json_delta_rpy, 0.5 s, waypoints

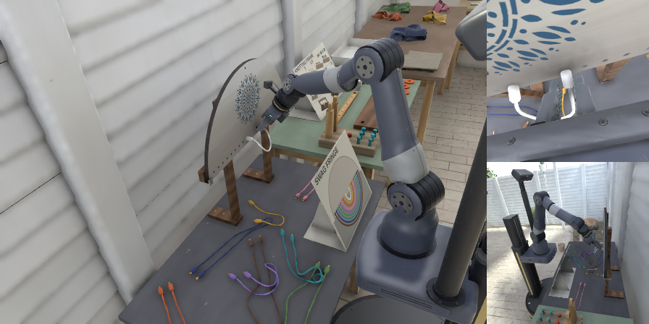R 615 -191 344, 61 0 -79, -1 -100 -1, 19. Base. Camera 28 868 1040, 45 -69 -57, -87 -48 -10

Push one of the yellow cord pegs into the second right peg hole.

{"arm": {"position": {"x": -52.0, "y": 39.7, "z": -9.9}, "grip": 0.24}, "base": {"forward": 0.2, "left": 0.0, "turn_left": 0.0}}
